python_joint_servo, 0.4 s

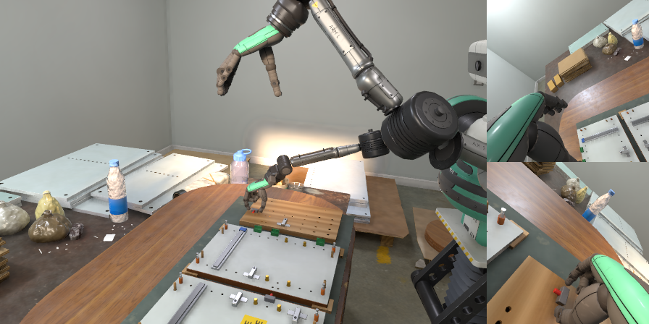R joints 58 41 -69 54 51 -41 32, 640 -371 226, 1 -1 -100, 98 -19 1, 21, tips 15 22 124, 15 73 125, 6 44 74, -10 41 66, -21 39 59. L joints 108 14 -49 51 52 -103 25, 597 142 768, 0 0 -100, -100 0 0, 96, tips 15 12 123, 21 -106 124, 4 -106 125, -13 -107 122, -28 -104 102. Torso joints 409. Base. Camera 484 937 884, 15 -93 -33, -99 -16 2
right.servo_j([1.015, 0.720, -1.210, 0.934, 0.898, -0.714, 0.564])
right.gripper.move(0.021)
right.move_thumb(0.015, 0.022, 0.124)
right.move_index(0.015, 0.073, 0.125)
right.move_middle(0.006, 0.044, 0.074)
right.move_ring(-0.010, 0.041, 0.066)
right.move_little(-0.021, 0.039, 0.059)
left.servo_j([1.877, 0.252, -0.860, 0.884, 0.906, -1.791, 0.434])
left.gripper.move(0.096)
left.move_thumb(0.015, 0.012, 0.123)
left.move_index(0.021, -0.106, 0.124)
left.move_middle(0.004, -0.106, 0.125)
left.move_ring(-0.013, -0.107, 0.122)
left.move_little(-0.028, -0.104, 0.102)
torso.move(0.409)
base.move(0.000, 0.000, 0.000)

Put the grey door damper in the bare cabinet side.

right.gripper.move(0.012)
right.move_thumb(0.015, 0.029, 0.124)
right.move_index(0.015, 0.066, 0.125)
